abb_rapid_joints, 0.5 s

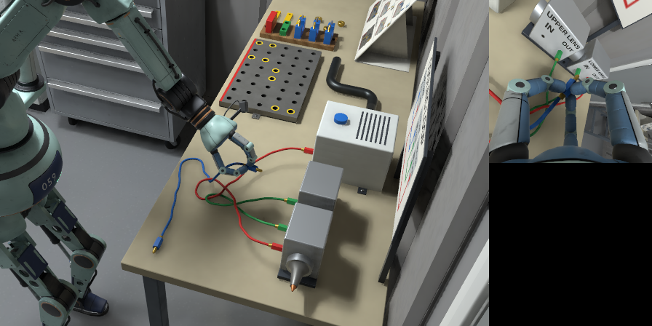R joints -14 29 115 46 -34 40, 626 56 148, 82 -20 -54, -1 -94 34, 11, tips 0 -16 132, 7 4 132, -14 8 133. Torso joints 297. Base. Camera 839 -858 1053, -18 70 -69, 96 28 4
MoveAbsJ [-13.7,29.4,115.0,45.8,-34.1,40.1], vmax, fine, tool0;
g_MoveTo 11.2;
Set_thumb [0.0,-16.5,132.3];
Set_index [7.2,4.4,132.1];
Set_middle [-13.6,8.4,132.7];
Set_torso [296.7];
Set_base [0.0,0.0,0.0];

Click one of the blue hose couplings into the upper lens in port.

MoveAbsJ [-13.4,40.0,101.0,32.8,-21.2,38.2], vmax, fine, tool0;
g_MoveTo 0.0;
Set_thumb [0.0,-12.0,129.2];
Set_index [5.5,3.4,131.5];
Set_middle [-8.2,3.2,128.2];
